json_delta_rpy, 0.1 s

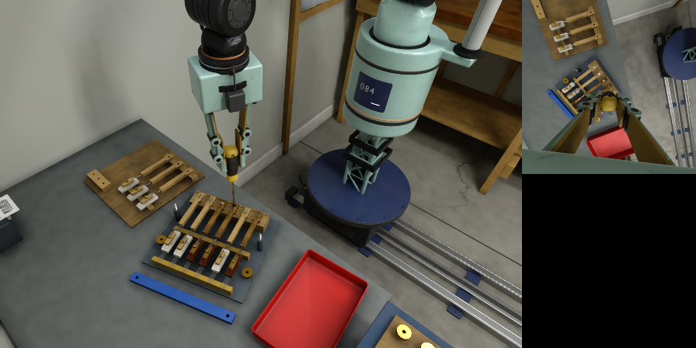R 805 -17 227, 0 0 -100, -91 42 0, 31. Base. Camera 1207 422 785, -53 -46 -72, -66 75 1

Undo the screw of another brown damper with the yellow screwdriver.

{"arm": {"position": {"x": -0.3, "y": -0.5, "z": -0.3}, "rotation": {"roll": 0.1, "pitch": 0.1, "yaw": 8.2}, "grip": 0.12}}
